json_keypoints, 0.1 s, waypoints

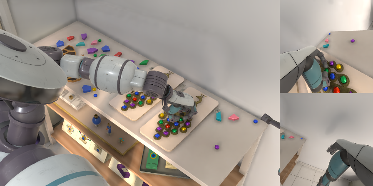R 716 -381 265, 0 0 -100, 100 0 0, 119, tips 21 -14 152, 30 130 154, 6 130 155. L 733 88 16, 0 0 -100, -95 30 0, 4, tips 21 -39 132, 31 -70 134, 9 -56 79. Base. Camera 2 -543 1083, 45 56 -69, 77 -64 -1
{"right": {"points": [716.1, -380.9, 384.7, 646.9, -380.9, 264.5, 785.9, -380.9, 264.8], "thumb": [21.3, -13.5, 151.9], "index": [30.0, 129.6, 153.6], "middle": [5.7, 130.2, 154.5]}, "left": {"points": [732.8, 88.1, 136.2, 721.7, 91.7, 16.2, 744.4, 84.5, 16.2], "thumb": [20.6, -38.7, 132.0], "index": [30.7, -69.8, 134.4], "middle": [9.0, -56.2, 79.0]}, "base": [0.0, 0.0, 0.000]}

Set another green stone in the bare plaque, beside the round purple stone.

{"right": {"points": [719.1, -380.8, 383.6, 649.6, -380.7, 263.6, 788.6, -380.7, 263.6]}, "left": {"points": [733.3, 87.0, 142.2, 720.5, 91.2, 22.3, 744.6, 83.8, 22.1], "thumb": [20.8, -37.2, 131.9], "index": [30.3, -70.1, 134.6], "middle": [9.0, -56.2, 78.9]}, "base": [0.2, -0.5, 0.000]}
